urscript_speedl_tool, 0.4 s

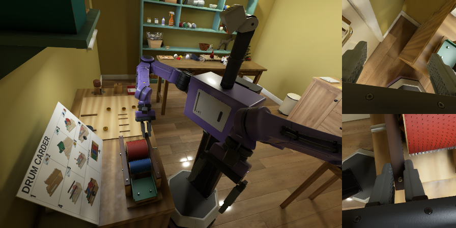R -51 595 630, 16 86 -48, -95 0 -32, 19. L 147 403 236, -37 87 -33, -67 0 74, 94. Base. Camera 698, 7 58 81, 99 -13 0

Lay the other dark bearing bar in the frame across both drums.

speedl(in_tool([0.000, 0.000, 0.000, 0.00, 0.00, 0.00]), a=5) # right
rq_move(170) # right
speedl(in_tool([0.000, 0.000, 0.000, 0.00, 0.00, 0.00]), a=5) # left
rq_move(0) # left
set_base([0.000, 0.000, 0.000])
